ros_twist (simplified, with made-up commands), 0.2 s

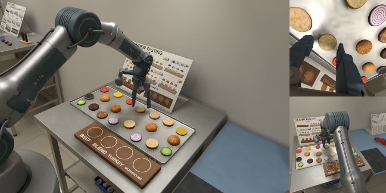R 574 -344 46, -1 10 -99, 0 99 10, 64. Base. Camera -321 -434 648, 85 4 -52, 8 -99 6

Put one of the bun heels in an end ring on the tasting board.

twist: {linear: {x: 0.000, y: 0.004, z: -0.085}, angular: {x: 0.00, y: 0.00, z: 0.00}}
gripper: {position: 0.064}
cmd_vel: {linear: {x: 0.000, y: 0.000}, angular: {z: 0.00}}
